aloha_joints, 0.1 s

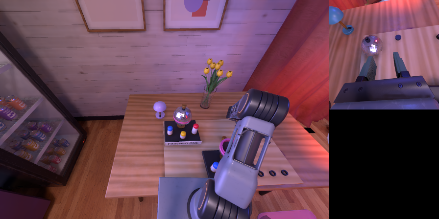R joints 27 43 101 -94 43 -45, 493 -365 157, 10 -82 -57, -99 -12 0, 44. Torso joints 498. Base. Camera 20 168 776, 68 1 -73, 2 -100 0
[0.473, 0.750, 1.770, -1.637, 0.749, -0.782, 0.47, 0.498, 0.000, 0.000, 0.000]

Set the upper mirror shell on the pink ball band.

[0.531, 0.914, 1.537, -1.629, 0.760, -0.854, 0.47, 0.498, 0.000, 0.000, 0.000]
